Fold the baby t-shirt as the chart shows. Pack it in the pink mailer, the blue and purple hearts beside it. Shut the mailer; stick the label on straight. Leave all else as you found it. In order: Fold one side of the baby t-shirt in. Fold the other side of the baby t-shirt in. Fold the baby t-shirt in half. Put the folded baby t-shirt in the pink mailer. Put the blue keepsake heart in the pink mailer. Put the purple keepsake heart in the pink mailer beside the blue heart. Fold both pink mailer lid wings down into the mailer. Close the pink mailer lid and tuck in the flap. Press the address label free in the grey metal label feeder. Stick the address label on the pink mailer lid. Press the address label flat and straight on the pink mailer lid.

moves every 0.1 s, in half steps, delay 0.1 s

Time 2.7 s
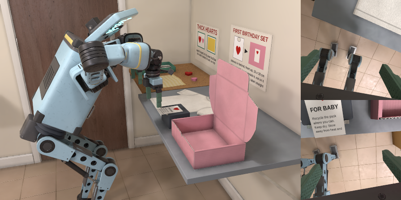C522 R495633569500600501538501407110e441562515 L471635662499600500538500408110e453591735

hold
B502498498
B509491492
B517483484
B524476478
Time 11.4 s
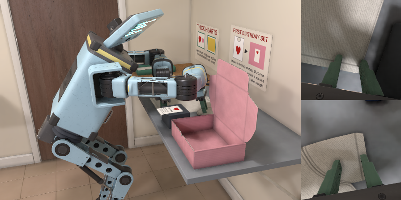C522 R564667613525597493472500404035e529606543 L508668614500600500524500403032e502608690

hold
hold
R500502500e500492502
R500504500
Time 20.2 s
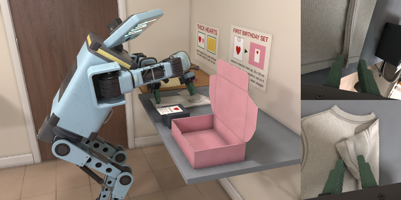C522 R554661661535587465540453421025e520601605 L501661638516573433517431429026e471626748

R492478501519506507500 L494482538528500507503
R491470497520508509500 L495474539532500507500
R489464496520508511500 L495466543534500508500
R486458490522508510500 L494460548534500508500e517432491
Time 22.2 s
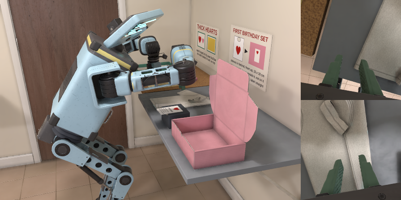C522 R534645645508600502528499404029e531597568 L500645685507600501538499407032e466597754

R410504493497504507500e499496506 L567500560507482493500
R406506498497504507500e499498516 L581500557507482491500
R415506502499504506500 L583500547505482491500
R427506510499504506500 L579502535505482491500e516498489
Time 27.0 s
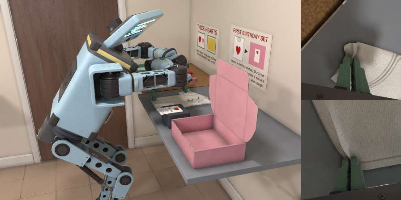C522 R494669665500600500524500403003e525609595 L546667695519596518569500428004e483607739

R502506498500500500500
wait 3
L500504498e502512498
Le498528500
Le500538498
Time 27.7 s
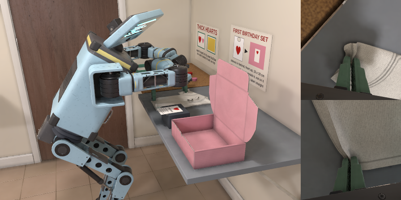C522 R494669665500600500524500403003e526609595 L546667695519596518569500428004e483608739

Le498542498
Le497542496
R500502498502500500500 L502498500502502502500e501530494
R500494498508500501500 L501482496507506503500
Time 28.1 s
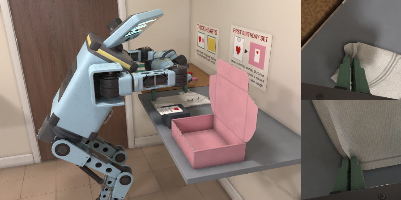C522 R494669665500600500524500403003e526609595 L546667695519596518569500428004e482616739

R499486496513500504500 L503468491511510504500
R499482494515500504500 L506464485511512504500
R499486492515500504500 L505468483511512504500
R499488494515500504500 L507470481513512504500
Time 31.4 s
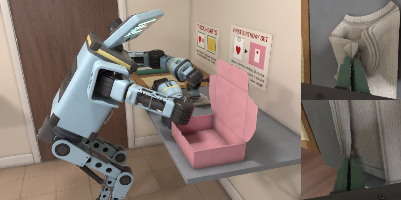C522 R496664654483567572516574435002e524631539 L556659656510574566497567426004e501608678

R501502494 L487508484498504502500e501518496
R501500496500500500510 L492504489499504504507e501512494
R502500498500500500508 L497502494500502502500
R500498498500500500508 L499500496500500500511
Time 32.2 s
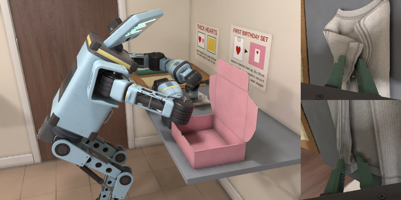C522 R496664652483568571515573434022e524630538 L553660653510575565493566425022e501611677

R503490483483500495500 L505488481485498494500e501480506
R505486479483500495504 L506486477485498494504e499482504
R506484477483500495500 L505484479483498495500e500480510
R506482475481500495500 L504484485483496495500e500478514
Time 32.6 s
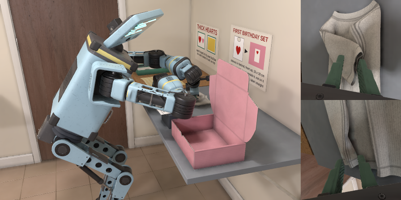C522 R497662648486577562518564425026e526625539 L555657648512582556497557418026e501607678

R509480470477500494500 L501484496481494493500e501476530
R510478466472502491500 L496482503477492494500e500472547
R512474463470502489500 L490480512473490495500e499478563
R514468461470502489503 L485476519473490495503
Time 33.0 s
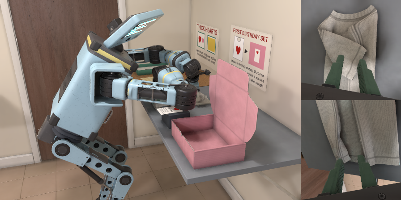C522 R499657641491588547521548415026e528615542 L554653648514589543504543410026e502602684

R519466456470502489500 L480476528473490495500
R520462452470502489500 L477474534475490494500
R520458450470502489500 L477472543475490494500
R520458452472502489500 L475472543475492496500
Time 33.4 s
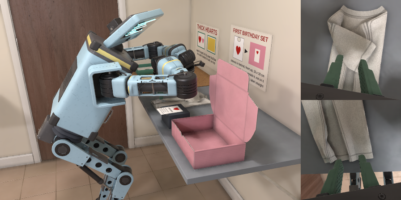C522 R504649631500597526523525406029e529603544 L550647654517595525513523404029e500600702

R513474469483500493500 L482482527486494498500
R504492489 L495494509496498499500
R502500498498500500500
R500500500
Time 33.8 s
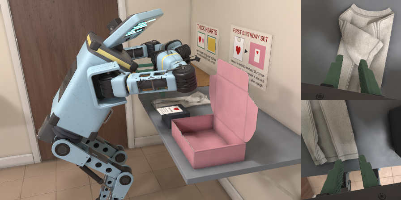C522 R506645626504599516523514404029e528596544 L547644659518597517517514402029e497600714

R502500500500498500500 L499500504500502500503
R513496496498486498500 L501498520496514501500
R529494493495472497500 L504496538494528501503
R538492496493466495500e497492494 L506496546494534499500
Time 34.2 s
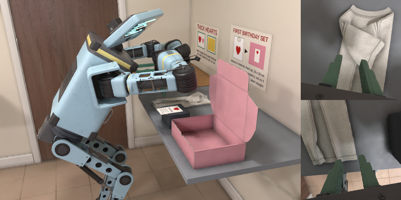C522 R508644625504599514531513406029e528596544 L547644662519597514509512401034e496601716

R540492497493466495500 L507496543492534499500
R542494499495466495500 L511498539492534499500
R547496502495466495500 L512500533492534499504e476502541
R549496504495466495500 L513500528494534499500e481502532
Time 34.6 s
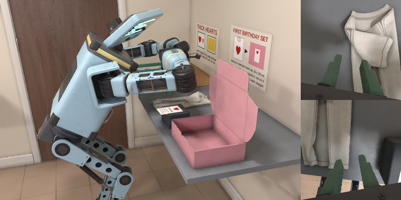C522 R517643625505599511555507417029e528595542 L549643671522598502483506402038e491603728

R550496506495466495500 L514498524494534499500
R552498509495466495500 L515500518492534499500
R553498511495466495503 L518500511492534499504
R558500517497466496500 L523500506496534499500
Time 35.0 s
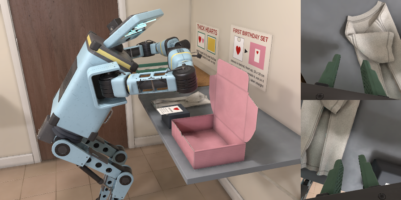C522 R529643626506599509575502434030e529596544 L552643676521597491458501409042e487604733

R562502520502466498500e503500518 L525502504498534500503
R569504525504466497500 L529504501498534502500
R572504528504466497500 L531504501498534500500
R574508530502466500500 L530508499498534500500
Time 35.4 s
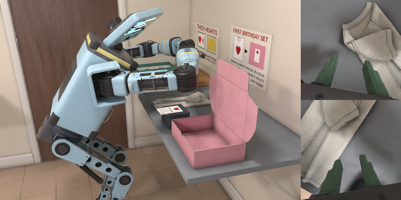C522 R543643631505599512589500455032e529597548 L558644676517597483435498424045e488605731

R572504532504466499504 L528506499500534500505
R567506533504466499500 L524508498500534502500
R560508530504466497500 L519510495498532502500
R551512528504466497500 L513512494498530500500
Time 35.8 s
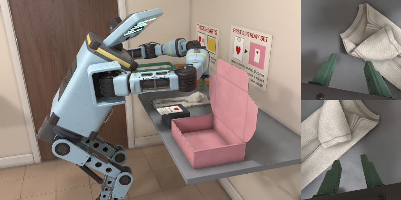C522 R559645638502599515598501480036e531600557 L564645676511597478418497443050e492606726

R545516527504466499500 L509514492500528500500
R537522528502466500500 L509518490500528500500
R533526527502468500500 L509522490498526500500
R531530525502468500500 L506526489498526500500
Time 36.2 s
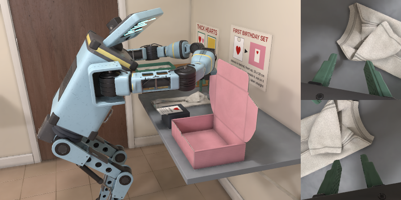C522 R568649644498599517600501506036e531603567 L566649674506597475407496463050e494608720

R524530522502470500500 L502526487498524502500
R513518514502480500500 L501516492500516502500
R505504505
hold
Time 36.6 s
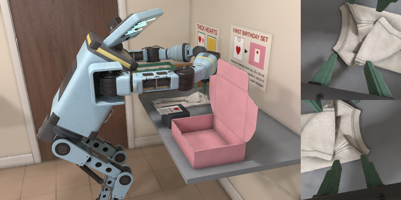C522 R573654648495598517597501524036e530606575 L567653672501596474403494477050e496610716

R500500500
hold
hold
R502518500 L504516497500500498497
R504536499498500502497 L505534495500500498496
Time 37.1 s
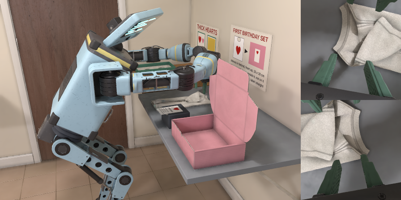C522 R573654648496598517597500524036e530606575 L567653672501597474403494477050e496610716

R504542499 L505540493
R504536499500500502500 L503534495
R502528498501500504500 L501526496
R500524498 L501522496
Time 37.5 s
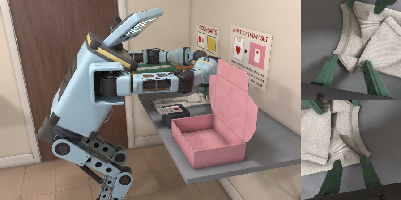C522 R574662647494598517597502524033e530610577 L568661671502596474403495477046e496614714

R502520500 L502520498
R502518500498500500500 L500518500
R500516500 L500514500
R498514500500500500497 L500512500
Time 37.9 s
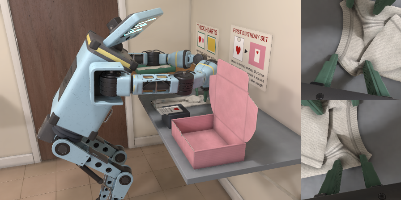C522 R574666647492598516597504524033e530612578 L568665671502596474403495477046e496616714

R500510500500502500509 L500508500500500500497
R500506500 L500506500500498500508
R500504502500500500500 L500504500500500500490
L500504502500500500500
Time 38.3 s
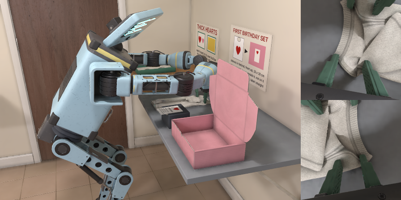C522 R574669647492598516597504523032e530614578 L568667671502596474403495476044e496617714

hold
L502504500500500500509
hold
hold
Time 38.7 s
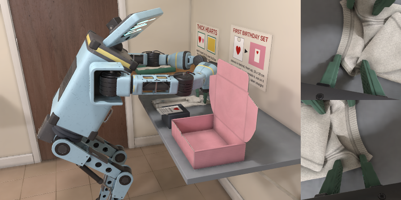C522 R574669647493598516597504523032e530614578 L568667671501596473403495476040e496617713

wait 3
R500504500 L500504502
R500506500500500500496 L500504502500500500493
L498506500
R498504498500500500496 L496506499500500498493
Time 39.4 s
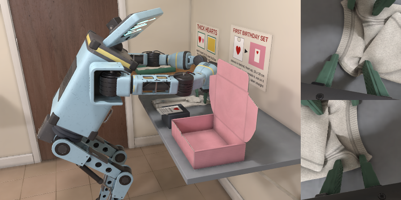C522 R574669647493598516597503523028e530614578 L568667671501596473403495476039e496617713

R496504499 L494504499
R496504499500500500496 L494506499500500500494
R496504499 L494506499
R498504498500500502496 L496506501500500500494
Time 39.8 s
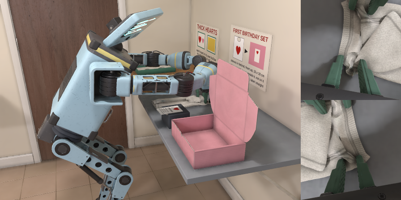C522 R573669647493598516597503523021e530614577 L567667670502596473403495476027e495618715

R498504498 L494506501
R496504499500500500496 L494506501502498500494
R496504499 L494506499
R496504499500500500493 L494506499500500500492
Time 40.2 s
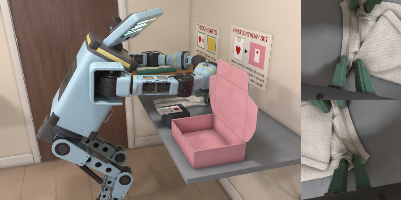C522 R572669647493598517597503523013e530614576 L565667670502596473403495476015e495618716

R496504499498500500493 L494506499500500500493
R496504499 L494506499500500500495
R496504501500498502495
hold
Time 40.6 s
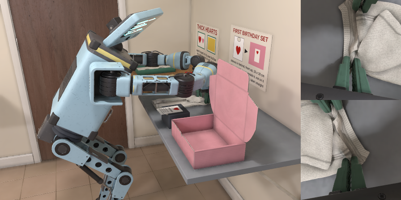C522 R572669647493598516597503523004e530614575 L564667670502596474403496476005e494618717

R500504500500500500500
hold
hold
R496494499500500498500 L496496501502500498500
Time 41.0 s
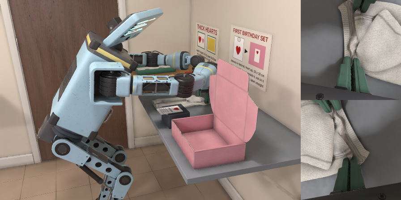C522 R571669647493598517597503523002e530614575 L564667670502596473403496476004e494618718

R493482497501500494500 L492486499501500494500
R491476495501500492500e504482473 L490480500503500491500e490486526
R487474496501500494500 L490476500503500491500
R485474496503500493500 L487476498503500491500
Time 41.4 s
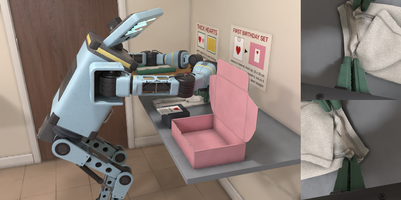C522 R570666646496598517597499523002e531612571 L563664670506597475403500476004e493617721

R485476494503500491500 L486478498501500492500
R485476492503500491500 L483478497500500490500
R481476493503500491500 L481476497502500489500
R477476494502500489500 L479476495502502489500
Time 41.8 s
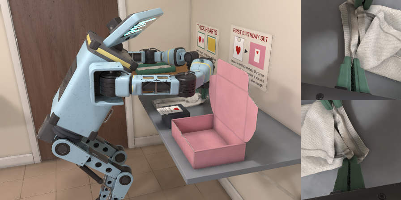C522 R567660645502598519597493523002e531610565 L559659669513596476403507476004e491615726

R474476492500500490500 L477476496503502491500
R472480493500500490500 L475480496503500491500
R470482491502500489500 L473484496502500489500
R468486491502500489500 L470488493502500489500
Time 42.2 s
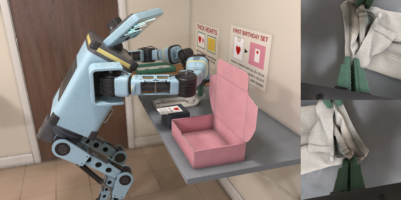C522 R561655644510597520596485523002e531608559 L554654668520595478404515476004e488613731

R470488493502500489500 L470488493502500489500
R468492493502500489500e498490476 L470492493502500489500
R466494492504500487500e498490474 L468494491502500487500e485494519
R464494490504500487500 L466494492502500487500
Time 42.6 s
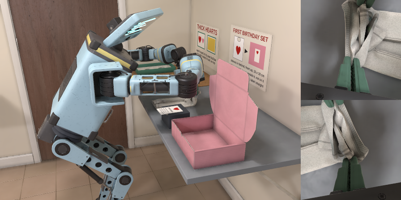C522 R554652642518596522595477522002e531606554 L548652667528594480406523477004e485613736

R464496490502500489500 L466494492502500489500
R479500494 L479500495
R494500499
L500500500500500500500
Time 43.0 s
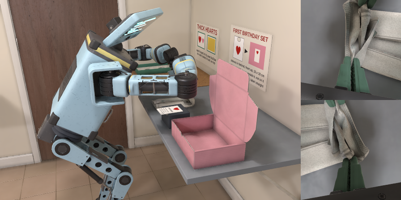C522 R547651640525594524593469522002e530605550 L541651665535592481408531477004e482612739

L500500500
hold
hold
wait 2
B498500500
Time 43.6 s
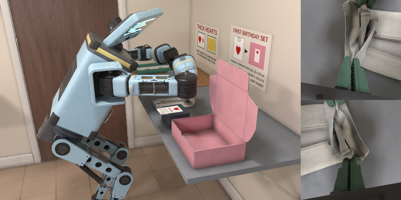C522 R547651640525594524593470522002e530605550 L541651665535592481408531477004e482613739

B489500500
B474500500
B460500500
B452500500
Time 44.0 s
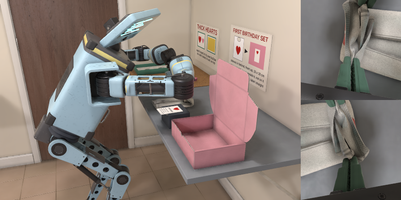C522 R540652639524594524593470522002e525605549 L535651664535592481407530477004e477613738

R498496498502500498500 B451500500
R502500500 B459500500
B474500500
R504504501 B490500500
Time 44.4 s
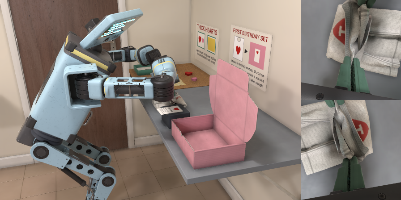C522 R520651633526593525592469522002e505605543 L514650659536592482408531477004e457613733

hold
L506504501
hold
hold
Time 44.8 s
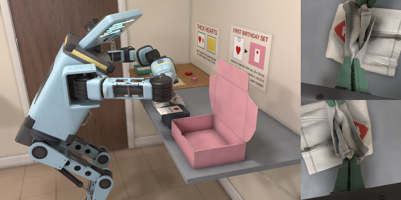C522 R520651634525594525593469522002e503605543 L515651659535592481408531477004e455613733

hold
hold
R498500500500500498500 L498500500500500498500
R489500498503500491500 L489500496503500491500
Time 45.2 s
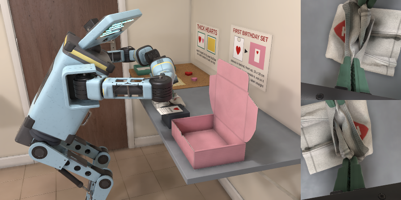C522 R520651633525593525593469522002e503605543 L514651659535592481408531477004e455613733

R481502495503500483500 L479500494505500483500
R478504492505500479500 L475502494505500479500
R478502492505500479500 L475504494505500479500
R481504493505500479500 L479504494505502481500
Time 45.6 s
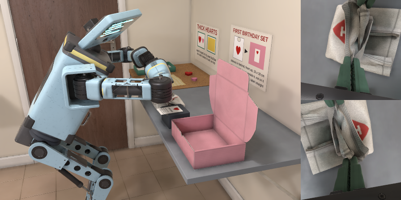C522 R515652632537589528588457521002e502606541 L510651658547587484412543478004e453613735

R481506495505500479500 L481504495507502481500
R481508495505500479500 L481508495507500481500
R481510493503500479500 L479508495505500479500
R483512493505500479500 L481508497505500479500
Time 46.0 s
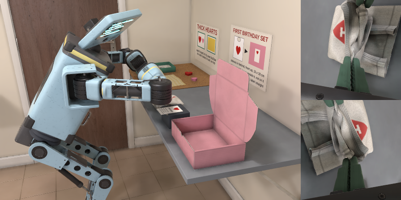C522 R511653631550581530580443519002e502607539 L505652656559580488420557481004e451615736

R483512495505500479500 L483510497505500479500
R485512496505502479500 L485512496505500479500
R486512498505500479500 L487510498505500479500
R487512498505500481500 L487510498505500483500
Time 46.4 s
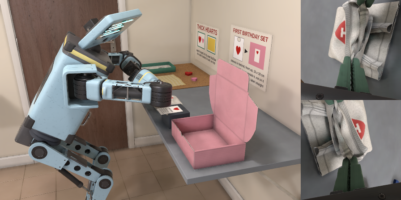C522 R507656630562571533570431517002e502611540 L502654656571569490430569483004e450620736

R489510496503500483500 L489510498504500485500e499512496
R491510495504500485500 L491510497504500485500e501510494
R491510497504500485500 L491510497504500485500
R494510499504500485500 L493510497504500485500
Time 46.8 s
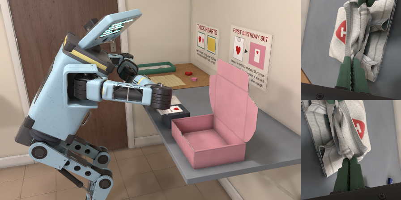C522 R505658629571562535561422515002e502615542 L499657655579561493439578485004e450623736

R496508501504500485500e500508514 L496510499504500485500
R498504500
L498502500
hold
